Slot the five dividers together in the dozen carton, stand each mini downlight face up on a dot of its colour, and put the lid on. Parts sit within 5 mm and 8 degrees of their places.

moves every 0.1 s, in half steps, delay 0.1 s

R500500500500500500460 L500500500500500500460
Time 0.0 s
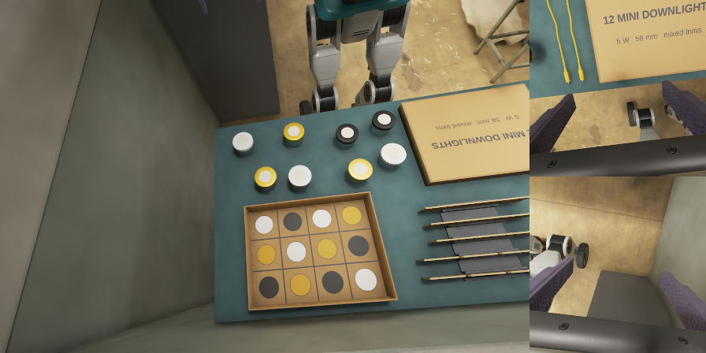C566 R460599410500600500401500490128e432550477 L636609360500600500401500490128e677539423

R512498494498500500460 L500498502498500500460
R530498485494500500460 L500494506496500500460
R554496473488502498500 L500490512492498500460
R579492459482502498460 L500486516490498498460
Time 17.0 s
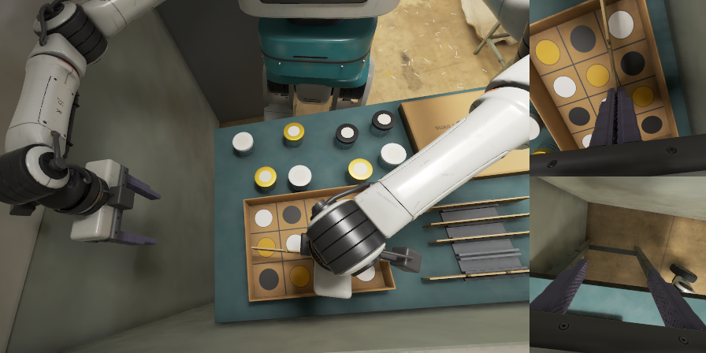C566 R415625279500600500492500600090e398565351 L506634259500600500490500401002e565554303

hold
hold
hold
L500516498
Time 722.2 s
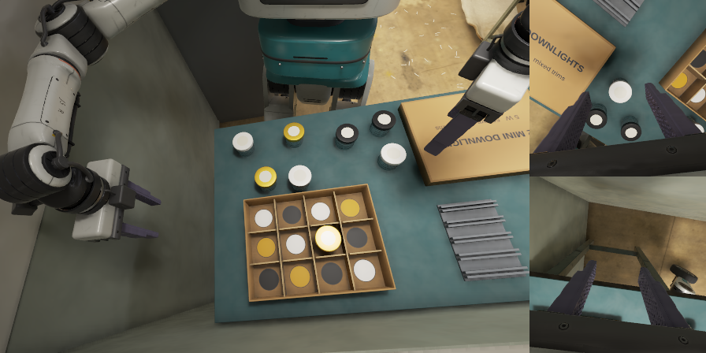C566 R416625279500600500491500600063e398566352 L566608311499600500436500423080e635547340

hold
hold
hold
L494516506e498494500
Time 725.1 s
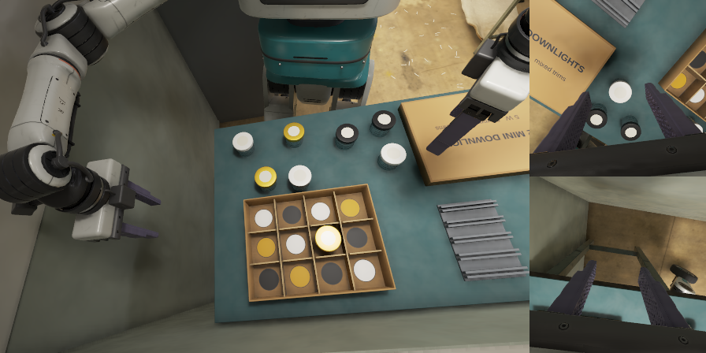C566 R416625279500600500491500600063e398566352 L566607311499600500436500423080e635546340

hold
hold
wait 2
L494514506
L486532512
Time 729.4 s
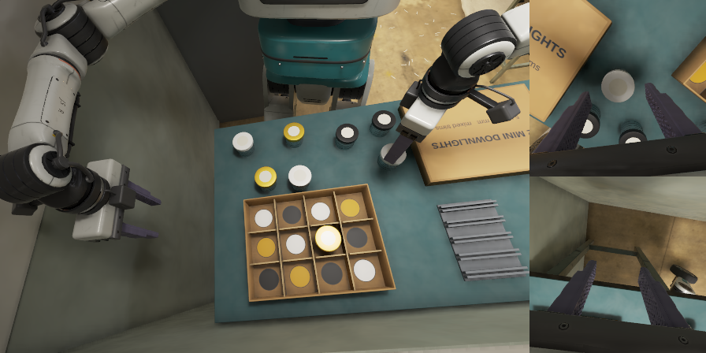C566 R416625279500600500491500600063e398566352 L556636319500600500436500423080e627549329

L498520502e498516494
hold
hold
hold
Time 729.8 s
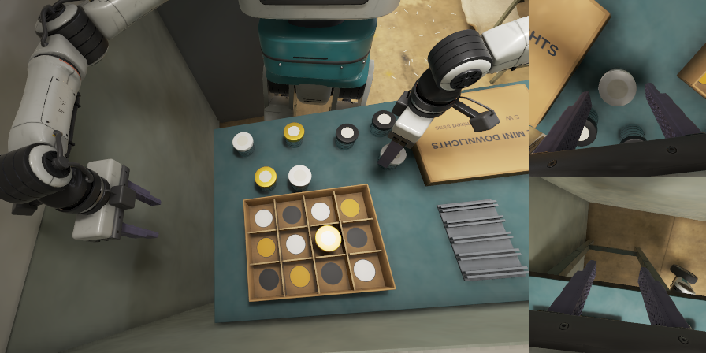C566 R416625279500600500491500600063e398566352 L555641320500600500436500423080e626551327

L506484496
L512466490
L518446484
L522430480
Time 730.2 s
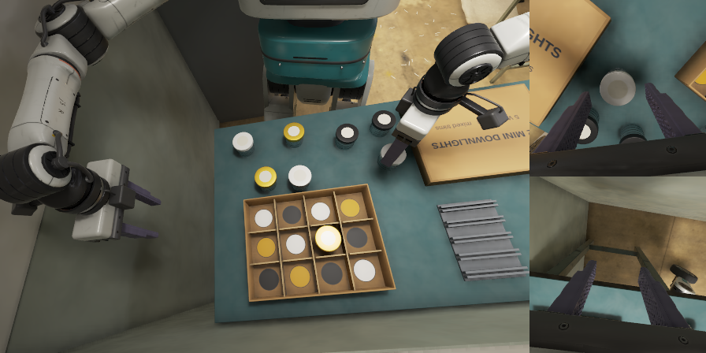C566 R416625279500600500491500600063e398566351 L556637319500600500436500423080e628551329

L528416476
L532406473
L530412477e514482528
L526426480
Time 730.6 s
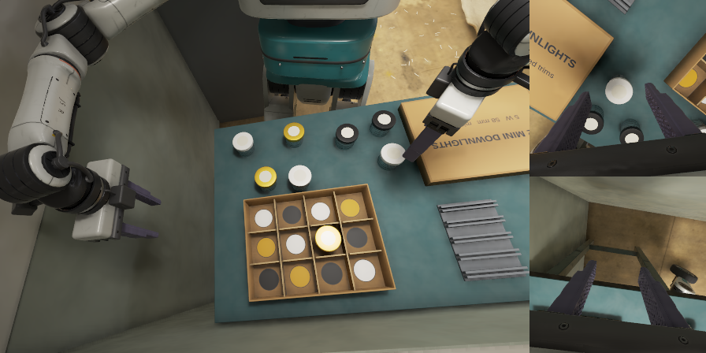C566 R416625279500600500491500600063e398566351 L562619314499600500436499423080e634549337

L520446484
L512464490
L506482494
L502494498
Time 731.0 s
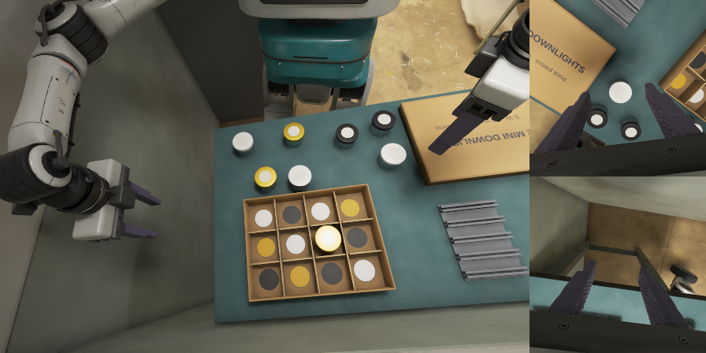C566 R416625279500600500491500600063e398566352 L566606310500600500436500423080e635547340

hold
hold
L494516506
L486534512
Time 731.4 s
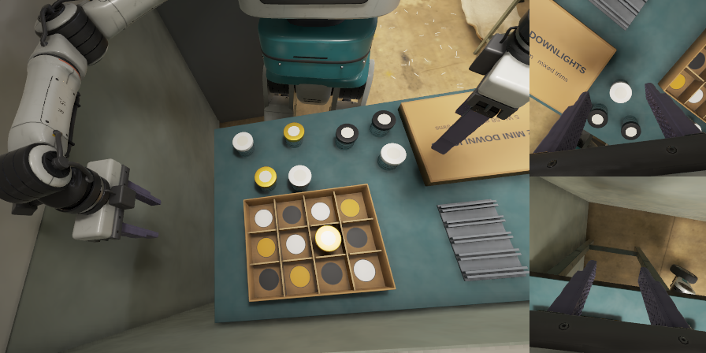C566 R416625279500600500491500600063e398566352 L566606310500600500436500423080e635546340

L476554518
L470570525
L466584529e480504472
L464592529e473502464
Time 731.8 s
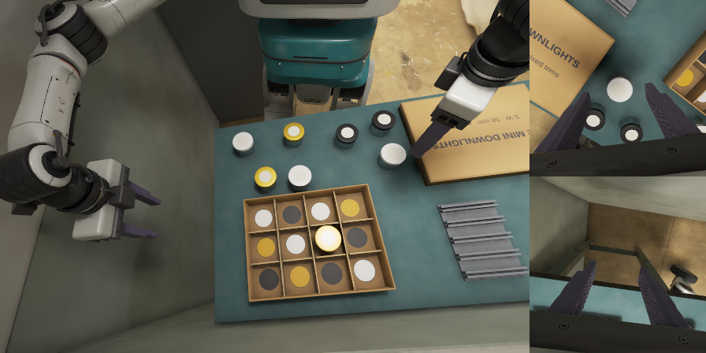C566 R416625279500600500491500600063e398566352 L561619315500600500436500423080e633548337

L470586523
L480574516
L488556510
L494538506
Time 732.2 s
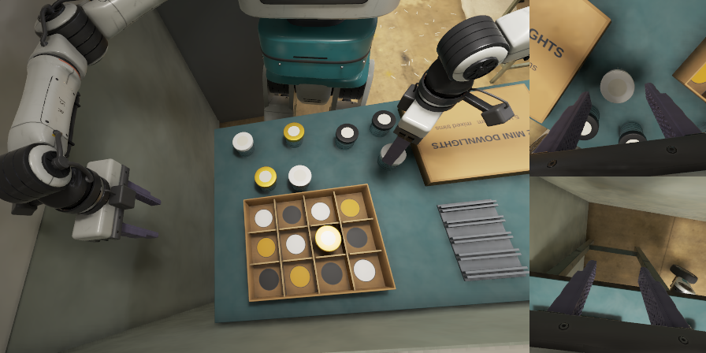C566 R416625279500600500491500600063e398566352 L555637319500600500436500423080e627550329

L498520502
hold
hold
hold
L504484496
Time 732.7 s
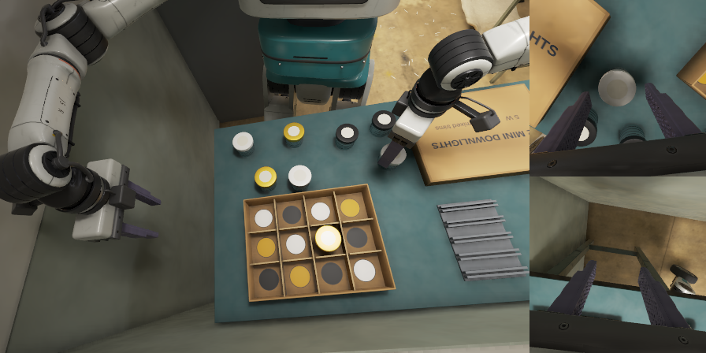C566 R416625279500600500491500600063e398566352 L555641320500600500436500423080e626552327

L510468490
L518446486
L524430482e523480536
L528414476
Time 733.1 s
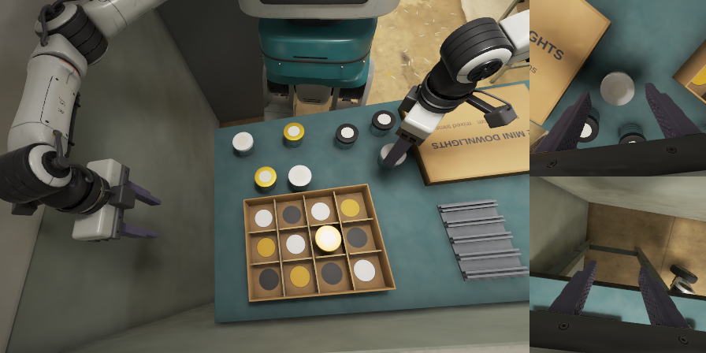C566 R416625279500600500491500600063e398566352 L557634318500600500436500423080e629551331

L532406473
L530412475
L526426480
L520444484
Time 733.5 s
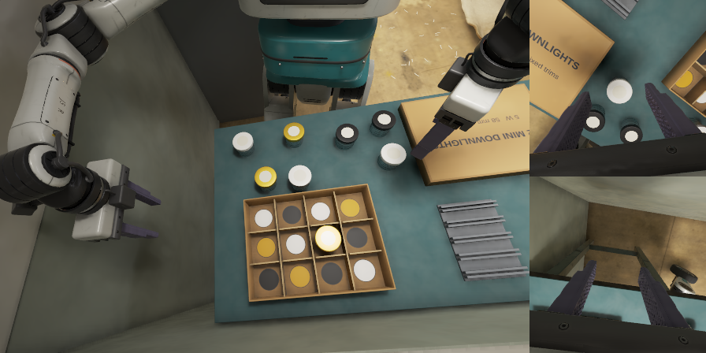C566 R416625279500600500491500600063e398566352 L563615313499600500436499423080e634548339

L512464490
L506482496
hold
hold
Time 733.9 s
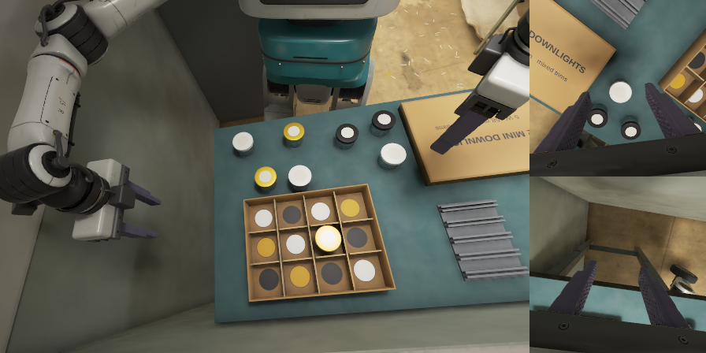C566 R416625279500600500491500600063e398566352 L566606310500600500436500423080e635547340

hold
L494516504
L486534510
L478554518e492500488
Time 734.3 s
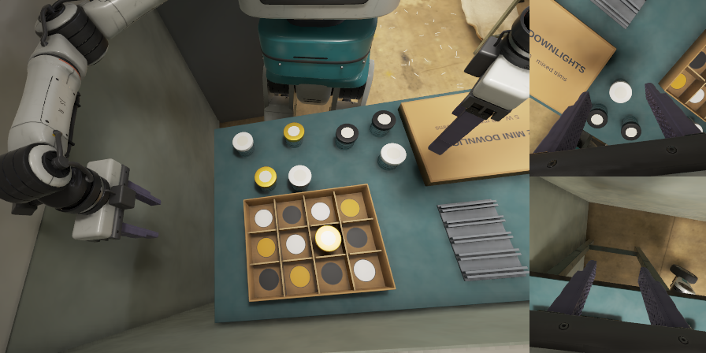C566 R416625279500600500491500600063e398566351 L565608311500600500436500423080e635547340

L470570525500498500500e486498480
L466584529
L464592529
L470586525
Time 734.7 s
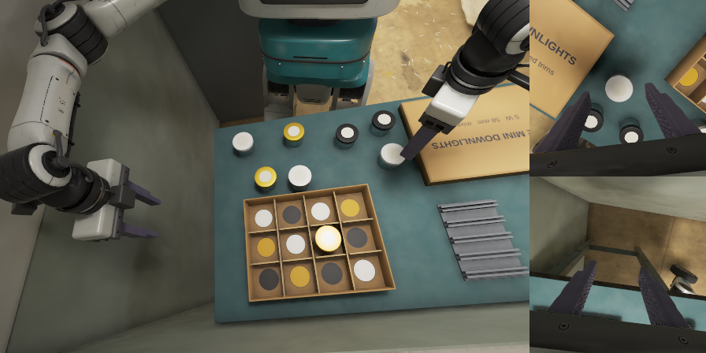C566 R416625279500600500491500600063e398566352 L559625316501600500437500423080e632547335

L478572518
L488556510e482510478
L494538504
L498518500
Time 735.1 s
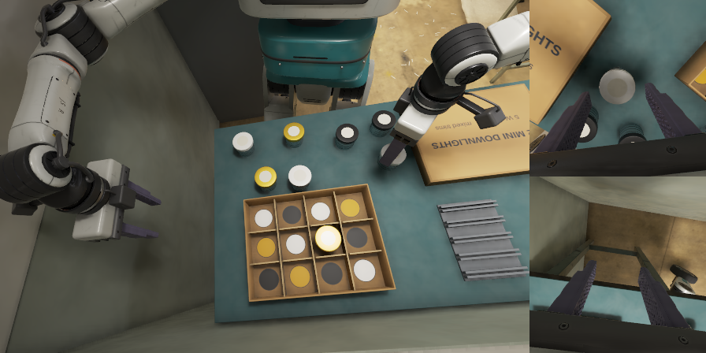C566 R416625279500600500491500600063e398566352 L555639320501600500437500423080e626550328

L500506500
hold
hold
L506484496
L512466492
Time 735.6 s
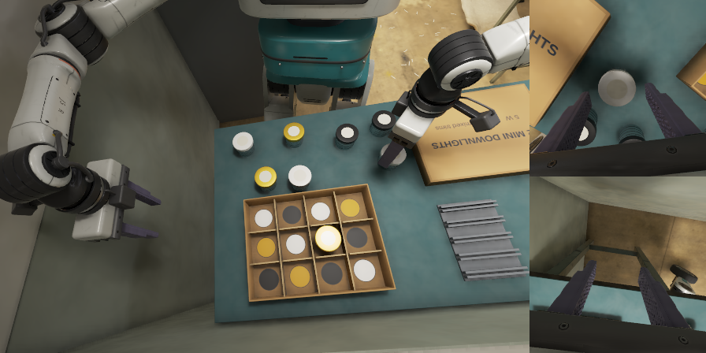C566 R416625279500600500491500600063e398566352 L555641320500600500437500423080e626551327

L518446486
L522430480
L528414476
L532406473e521484536
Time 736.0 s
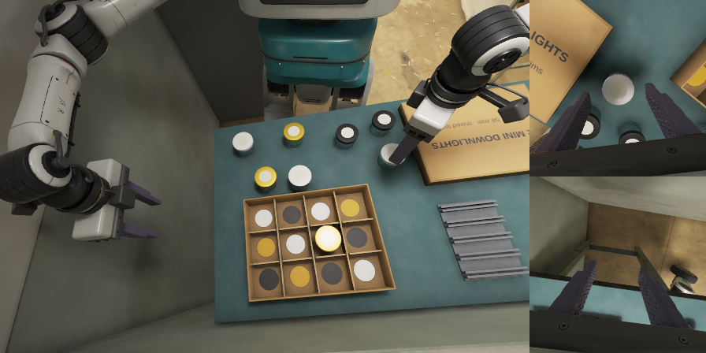C566 R416625279500600500491500600063e398566352 L558630317500600500437500423080e631549333

L530412475e514484528
L526426480e506486518
L520446484
L512464490
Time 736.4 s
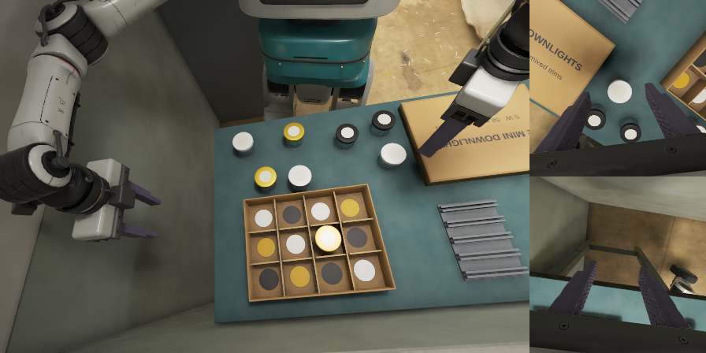C566 R416625279500600500491500600063e398566352 L565611312500600500437500423080e635547340

L506482496
hold
L500500498
hold
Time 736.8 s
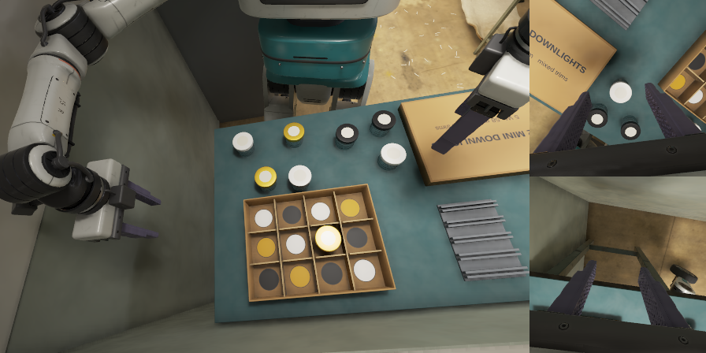C566 R416625279500600500491500600063e398566352 L566606310500600500437500423080e635546340

L498502500
L494516506
L486532512
L478552518
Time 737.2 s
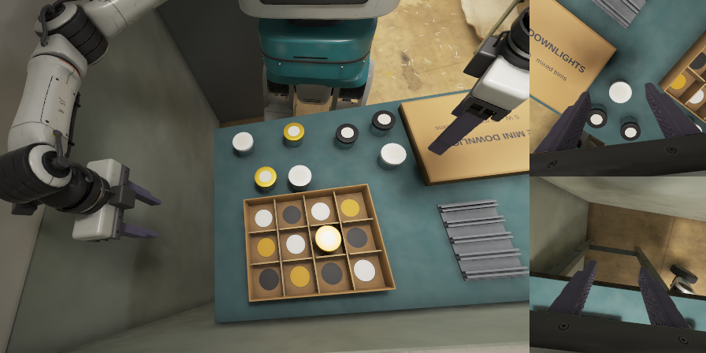C566 R416625279500600500491500600063e398566352 L565608311500600500437500423080e635546340

L470570525
L466586529e482504472
L466592529500502500500e475504464
L472586524e473510462
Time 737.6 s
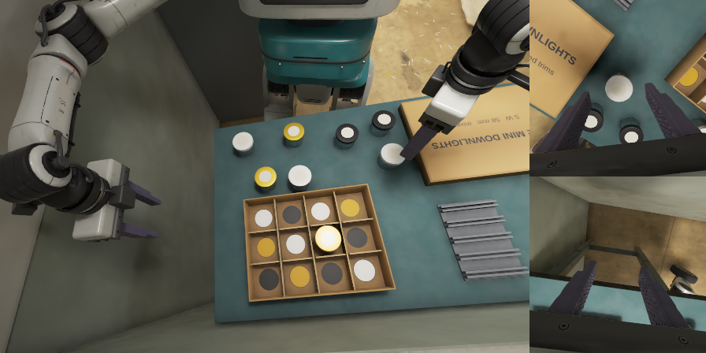C566 R416625279500600500491500600063e398566352 L559625316501600500437501423080e632547335

L478574518e475514466
L486556510e488514478
L494538504
L498520500
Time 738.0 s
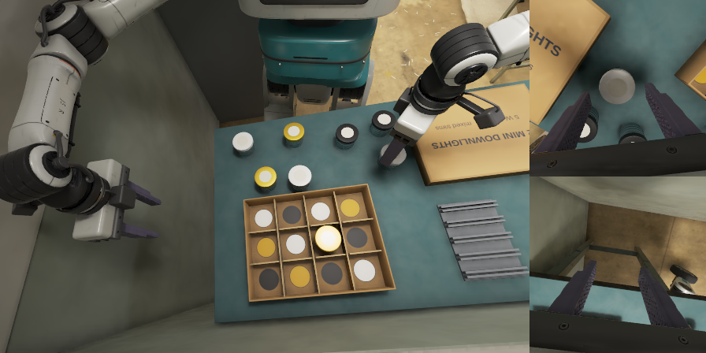C566 R416625279500600500491500600063e398566351 L555639320501600500436501423080e626549328

hold
hold
hold
L506484496
L512466492
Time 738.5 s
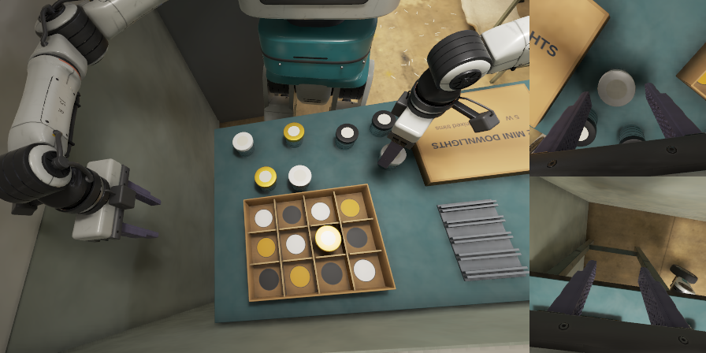C566 R416625279500600500491500600063e398566352 L555641320500600500436500423080e626550327

L518446486
L524430480
L528414476
L532406473e525484538
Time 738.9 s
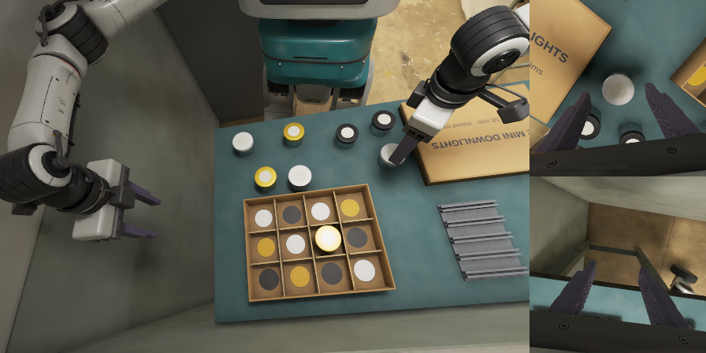C566 R416625279500600500491500600063e398566352 L558630317500600500436500423080e631549333

L530412475e517482530
L524424480
L518444484
L514464490
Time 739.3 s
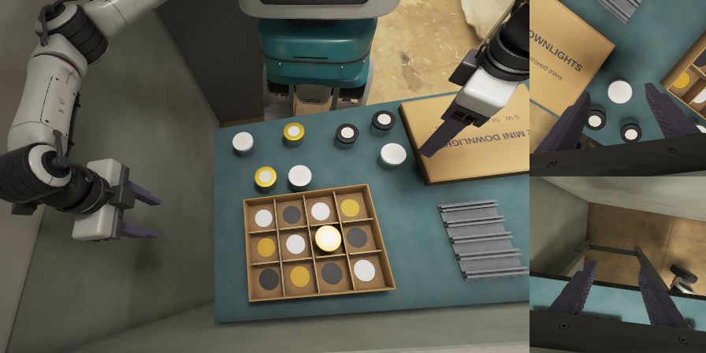C566 R416625279500600500491500600063e398566352 L565611312500600500436500423080e634546339

L508484496
L502496498
hold
hold
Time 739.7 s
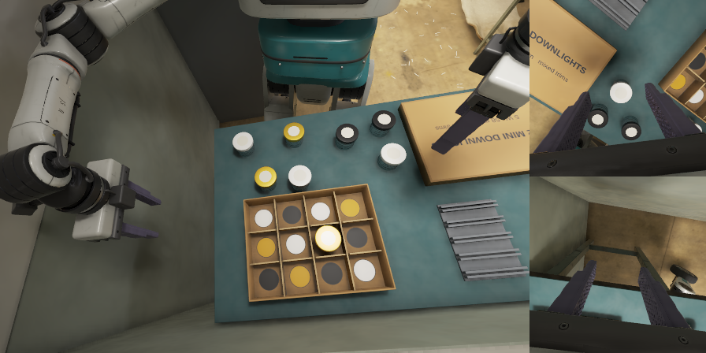C566 R416625279500600500491500600063e398566352 L566606310500600500436500423080e635546340

L494514504
L486532510
L478554518
L470572527e492504482
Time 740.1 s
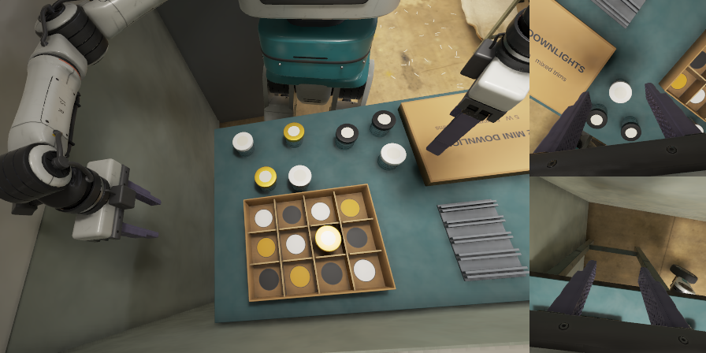C566 R416625279500600500491500600063e398566352 L565609311501600500436500423080e634546339

L466584529e482504472
L464590529e473506462
L470586525500500502500e475512464
L478574518e479514470
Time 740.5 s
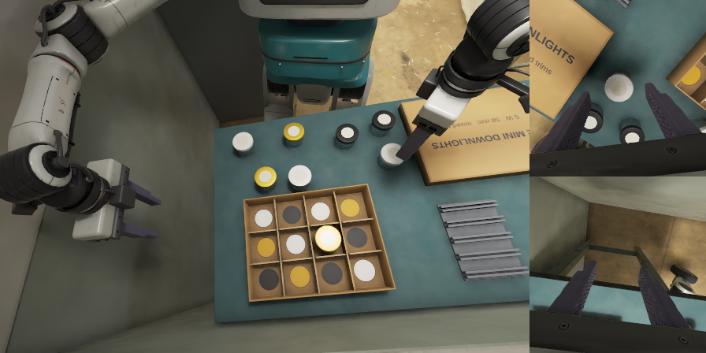C566 R416625279500600500491500600063e398566352 L558627317501600500436501423080e630547333

L488556510
L494538504
L498520502
hold
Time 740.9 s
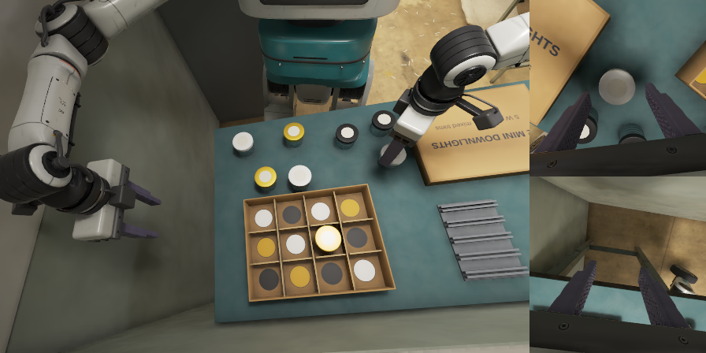C566 R416625279500600500491500600063e398566351 L555640320500600500436500423080e626550327

hold
hold
L506484496
L512468490
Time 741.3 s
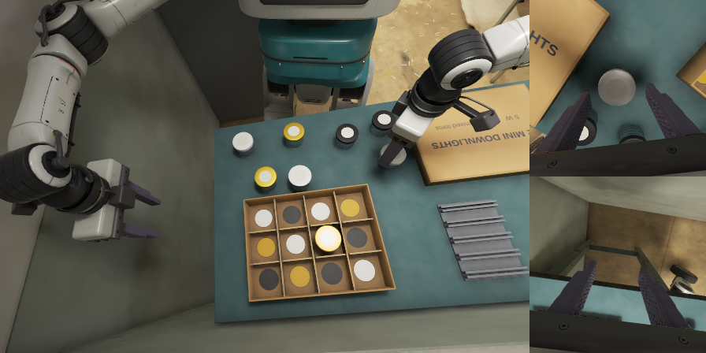C566 R416625279500600500491500600063e398566351 L555640320500600500436500423080e626550327

L518446484
L524430480
L528414476
L532406473e521482536
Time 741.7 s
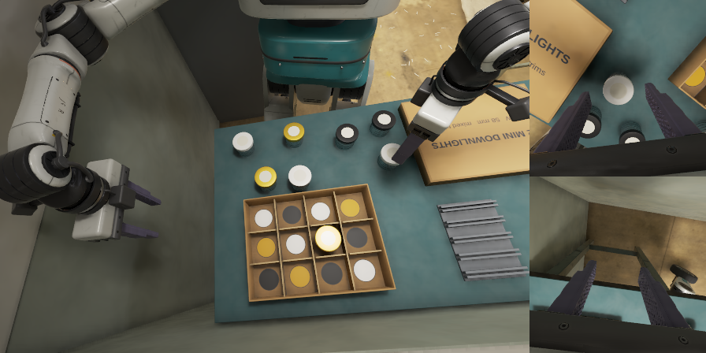C566 R416625279500600500491500600063e398566351 L559627316500600500436500423080e631549333

L530412475
L526426480
L518446486
L512464490
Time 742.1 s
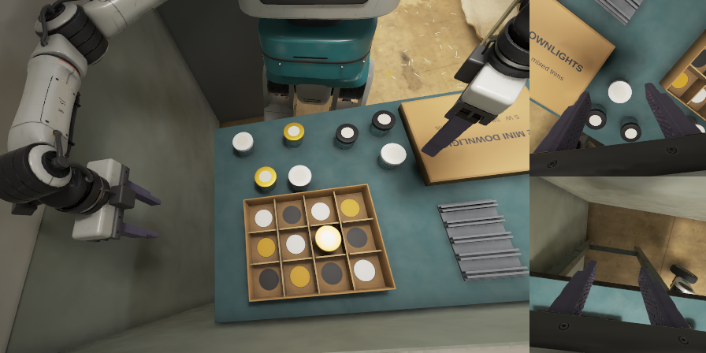C566 R416625279500600500491500600063e398566352 L565609311499600500436499423080e635547340

L506482494
L502494498
hold
hold
L494516504
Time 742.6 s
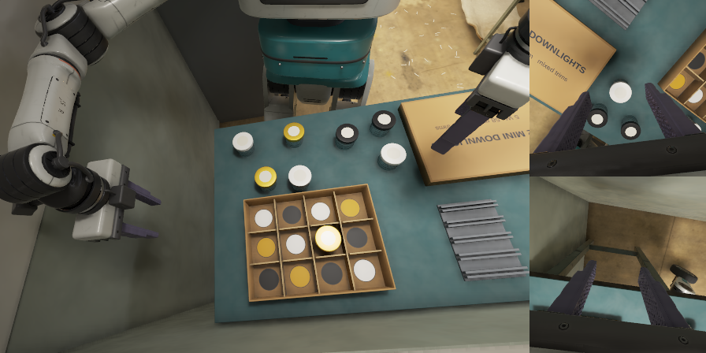C566 R416625279500600500491500600063e398566352 L566606310500600500436500423080e635546340

L486534510
L478554518
L470570527e488502480
L466584529e480500472
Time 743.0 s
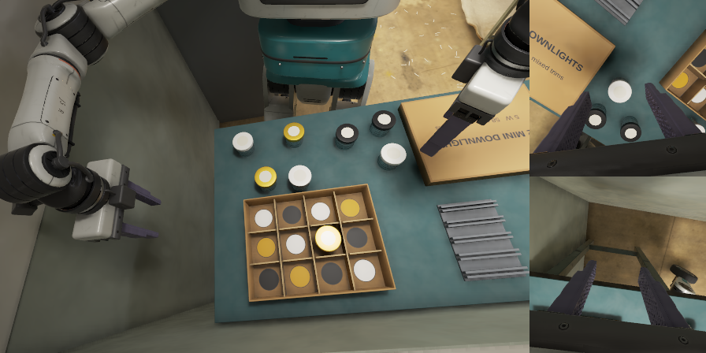C566 R416625279500600500491500600063e398566352 L563613312500600500436500423080e634547338

L466592529e475506464
L472586524e475512464
L478574518
L488556510
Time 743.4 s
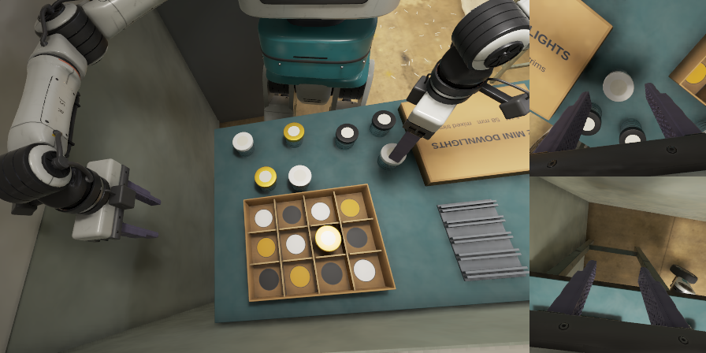C566 R416625279500600500491500600063e398566352 L557632318501600500436500423080e628547331

L494538504
L498520502
Le502510500
hold
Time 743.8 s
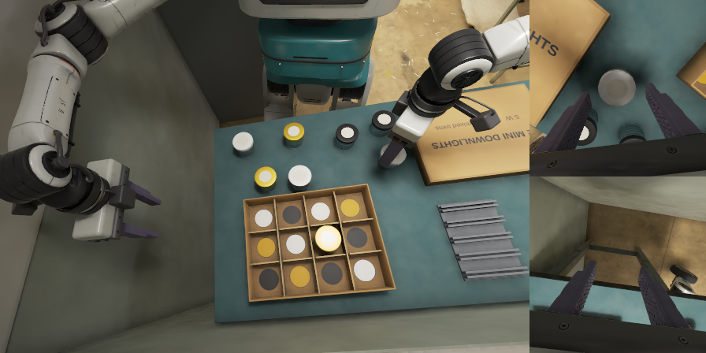C566 R416625279500600500491500600063e398566352 L555641320500600500436500423080e626550327

hold
L504484494
L510466490
L518446486
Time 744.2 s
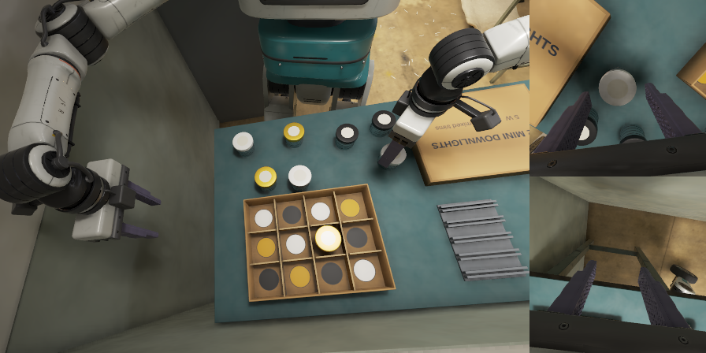C566 R416625279500600500491500600063e398566352 L555640320500600500436500423080e627551328

L524430480
L530414475
L532406473
L530412475e514482528
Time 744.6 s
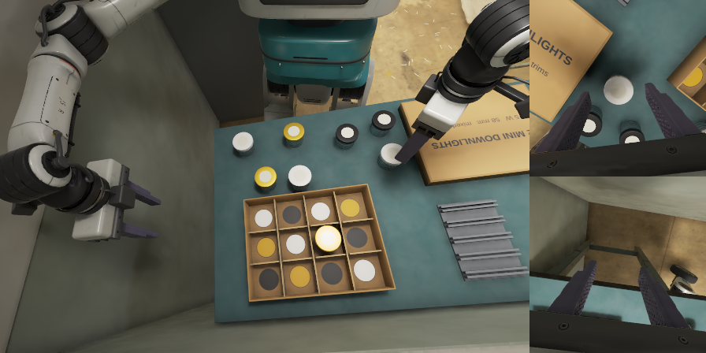C566 R416625279500600500491500600063e398566351 L560624315500600500436500423080e633549335

L526426480
L520446486
L512464490
L506482494
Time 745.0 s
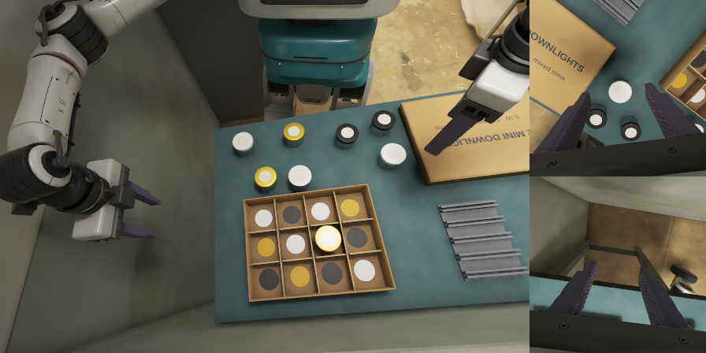C566 R416625279500600500491500600063e398566351 L566608311499600500436500423080e635547340

hold
hold
L494516506
L486534512
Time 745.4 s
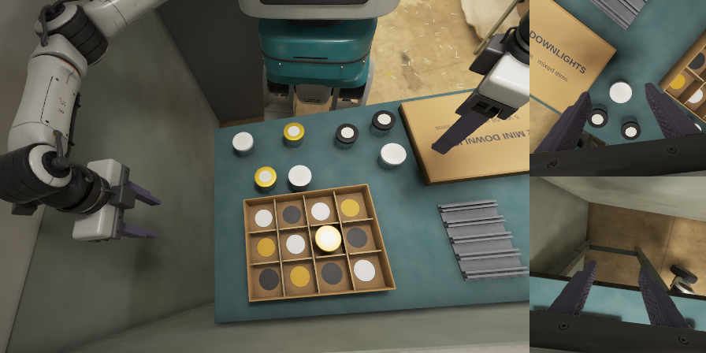C566 R416625279500600500491500600063e398566352 L566606310500600500436500423080e635546340

L476554518
L470570523
L466584527e482502472
L464590529
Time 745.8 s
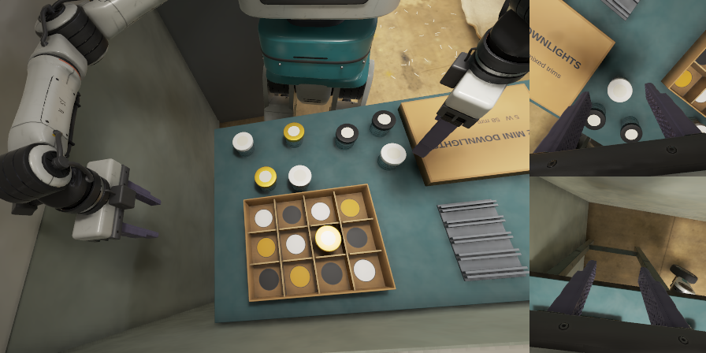C566 R416625279500600500491500600063e398566352 L562617314500600500436500423080e633548337

L470586525
L478574518
L488556510
L494538506
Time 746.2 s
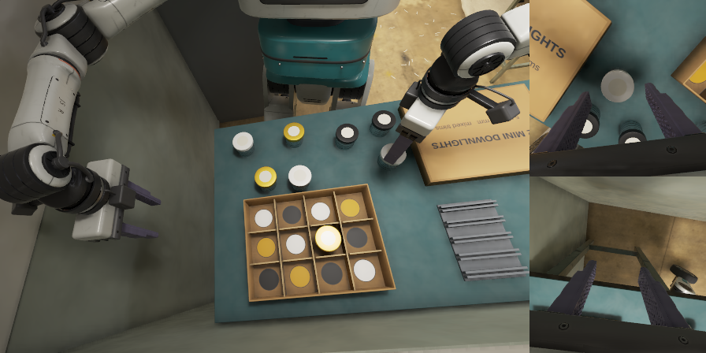C566 R416625279500600500491500600063e398566352 L555635319501600500436500423080e627550329

L498520502
hold
hold
hold
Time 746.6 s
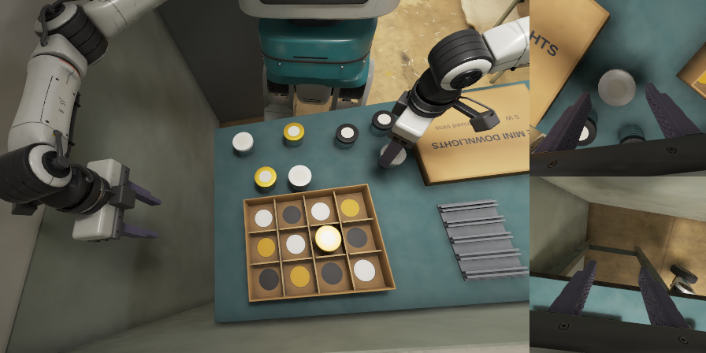C566 R416625279500600500491500600063e398566352 L555641320500600500436500423080e626552327

L506484496
L512468490
L518448486e518484528
L524430482e523478536
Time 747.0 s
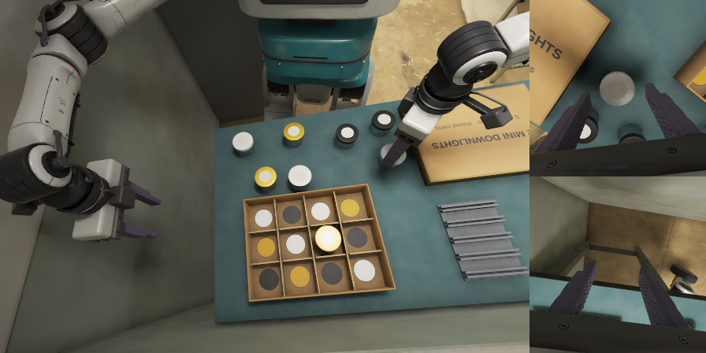C566 R416625279500600500491500600063e398566352 L556636318500600500436500423080e628551329

L528412476e525486538
L532406473e521490534
L530412475
L526424480
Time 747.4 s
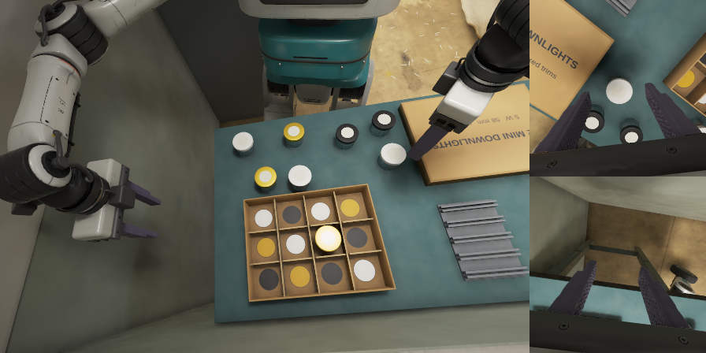C566 R416625279500600500491500600063e398566352 L563617313499600500436499423080e634548337

L518446486
L512464490
L506482494
hold
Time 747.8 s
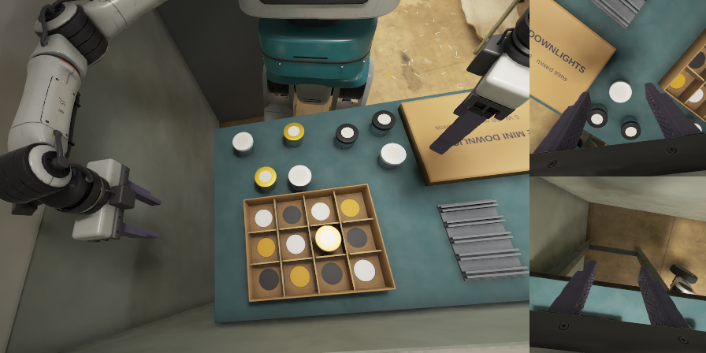C566 R416625279500600500491500600063e398566352 L566606310500600500436500423080e635547340

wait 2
L500500500
L498508502
L490522508
L482542514
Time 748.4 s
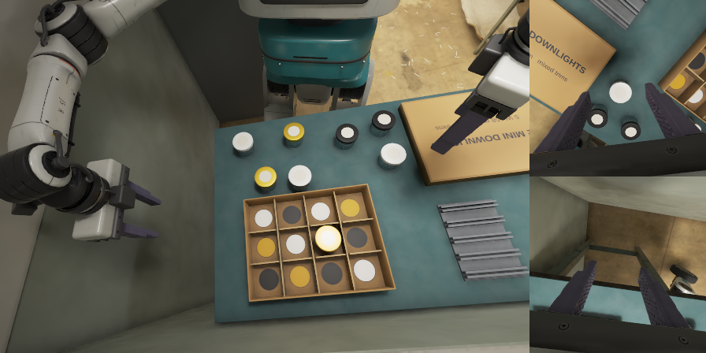C566 R416625279500600500491500600063e398566352 L566606310500600500436500423080e635546340

L474562520e490502484
L468578527e482500476
L464590529
L468590527
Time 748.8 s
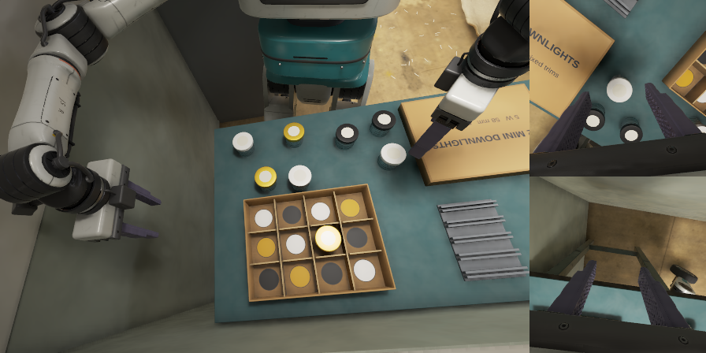C566 R416625279500600500491500600063e398566352 L561619315500600500436500423080e632547336

L476580522
L484564514
L490548506
L496530504e490502490
